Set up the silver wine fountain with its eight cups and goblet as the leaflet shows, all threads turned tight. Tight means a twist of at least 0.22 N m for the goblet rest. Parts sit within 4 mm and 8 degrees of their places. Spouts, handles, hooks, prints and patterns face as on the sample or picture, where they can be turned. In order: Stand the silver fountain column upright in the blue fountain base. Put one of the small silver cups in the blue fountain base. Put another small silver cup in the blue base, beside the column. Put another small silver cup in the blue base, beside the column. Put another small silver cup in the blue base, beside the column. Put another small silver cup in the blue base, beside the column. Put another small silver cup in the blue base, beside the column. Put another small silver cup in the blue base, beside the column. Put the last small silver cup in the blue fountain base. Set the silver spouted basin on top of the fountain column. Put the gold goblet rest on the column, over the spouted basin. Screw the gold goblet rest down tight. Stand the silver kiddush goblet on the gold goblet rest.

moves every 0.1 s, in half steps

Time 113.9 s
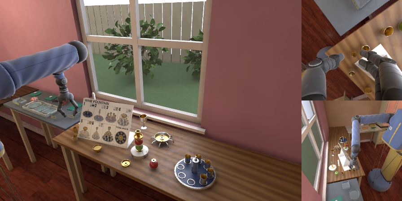C527 R338691585504599489593500537044t500466677i515532678m485532678e396559518

R576550525487504493500
R573548510489506494500
R551542504493504496500
R527532499497502497500
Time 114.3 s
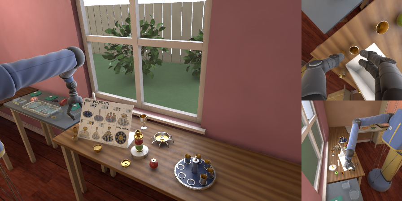C527 R351702588506598481594501534044t500466677i515532678m485532678e391567520

R510520499
R499510499
hold
hold
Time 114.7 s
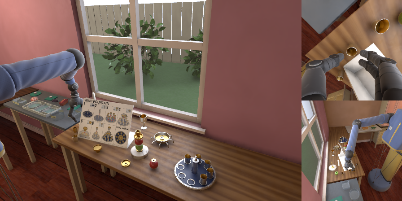C527 R353705588507598480594500534044t500466677i515532678m485532678e390569520

R499498499
hold
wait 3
R499500499
hold
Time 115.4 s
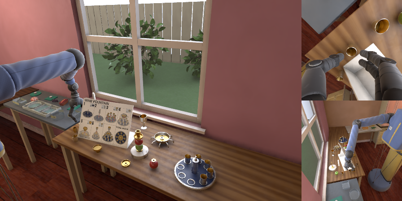C527 R353705588507598481594500534044t500466677i515532678m485532678e391569520

hold
hold
R497514497t500498500i500502500m500502500
R497530497
R496542498
